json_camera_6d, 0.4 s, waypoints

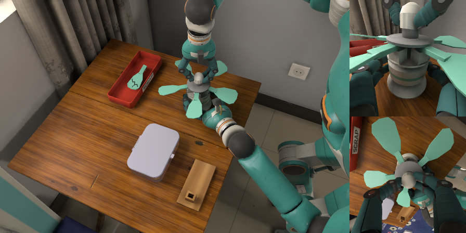R 69 -118 915, 4 57 82, 100 -7 1, 21, tips 0 -19 145, 12 19 145, -12 19 146. L 76 -69 983, -46 -63 62, 88 -41 24, 68, tips 0 43 145, 12 -42 147, -12 -42 146. Base. Camera 1451, -4 -57 -82
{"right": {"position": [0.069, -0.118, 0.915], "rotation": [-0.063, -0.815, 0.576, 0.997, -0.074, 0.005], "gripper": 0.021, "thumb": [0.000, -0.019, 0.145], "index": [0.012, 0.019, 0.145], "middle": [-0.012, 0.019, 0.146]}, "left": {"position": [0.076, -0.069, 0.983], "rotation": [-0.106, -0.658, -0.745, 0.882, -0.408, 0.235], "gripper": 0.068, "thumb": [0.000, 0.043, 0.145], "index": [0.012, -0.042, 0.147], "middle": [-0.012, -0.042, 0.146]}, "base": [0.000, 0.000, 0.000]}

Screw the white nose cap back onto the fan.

{"right": {"position": [0.070, -0.120, 0.916], "rotation": [0.778, -0.532, 0.335, 0.627, 0.626, -0.464], "gripper": 0.006, "thumb": [0.000, -0.007, 0.141], "index": [0.012, 0.011, 0.143], "middle": [-0.012, 0.009, 0.143]}, "left": {"position": [0.076, -0.069, 0.983], "rotation": [-0.106, -0.658, -0.746, 0.882, -0.409, 0.235], "gripper": 0.054, "thumb": [0.000, 0.007, 0.135], "index": [0.012, -0.011, 0.140], "middle": [-0.012, -0.011, 0.140]}, "base": [0.000, 0.000, 0.000]}
